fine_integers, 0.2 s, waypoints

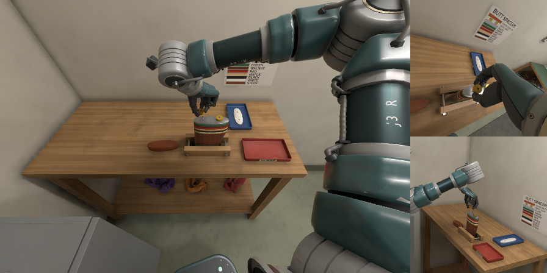R 541 -132 1026, 1 1 -100, 59 -81 0, 18, tips 14 31 124, 23 63 125, 6 65 125, -10 43 56, -22 42 51. Base. Head -18 48. Camera 138 -19 1365, 63 -21 -75, -30 -95 1
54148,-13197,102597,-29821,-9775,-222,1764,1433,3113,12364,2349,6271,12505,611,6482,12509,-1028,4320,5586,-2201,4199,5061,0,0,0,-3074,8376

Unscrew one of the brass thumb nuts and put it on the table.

56961,-9673,103454,-29228,-11430,-194,267,1535,3987,12164,2243,5725,12306,608,5952,12334,-1064,4269,5560,-2160,4199,5051,1,12,6,-3058,8370
